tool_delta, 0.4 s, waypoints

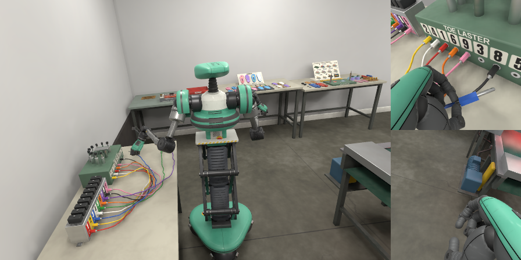R 495 732 1862, -9 94 32, 99 12 -8, 7, tips 18 31 106, 18 63 108, 6 43 74, -10 40 66, -22 39 60. L -558 877 1599, -28 93 22, 44 -8 89, 0, tips 18 -37 106, 19 -54 108, 6 -45 62, -10 -43 56, -22 -42 51. Base. Camera 1766, -4 40 91, 100 9 0

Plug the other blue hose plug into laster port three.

R500500500500500500501t500500501i500500500m500500500r500500499l500500500 L506453525517504447501t502485491i503515490r500501500l500500500 B500500500
